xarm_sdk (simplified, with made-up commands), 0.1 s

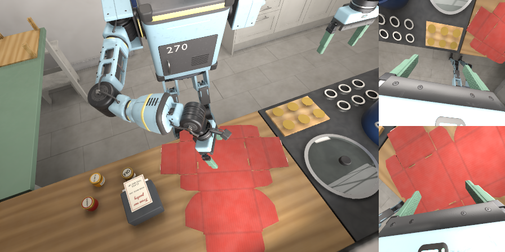R 559 -18 962, 18 35 -92, 89 -46 0, 110. L 411 440 1204, 0 -1 -100, 4 -100 1, 110. Base. Camera 866 -160 1629, -55 9 -83, 25 97 -6
right.set_servo_cartesian([558.5, -18.4, 961.8, 179.7, -23.0, 62.9])
right.set_gripper_position(850)
left.set_servo_cartesian([411.0, 439.9, 1203.7, 179.7, 0.2, 2.2])
left.set_gripper_position(850)
base.move(0.0, 0.0, 0.0)

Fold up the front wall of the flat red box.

right.set_servo_cartesian([558.5, -18.2, 961.8, 179.7, -23.0, 62.9])
left.set_servo_cartesian([401.4, 456.2, 1192.0, 179.0, 0.4, 6.0])
base.move(0.0, -0.2, 0.0)
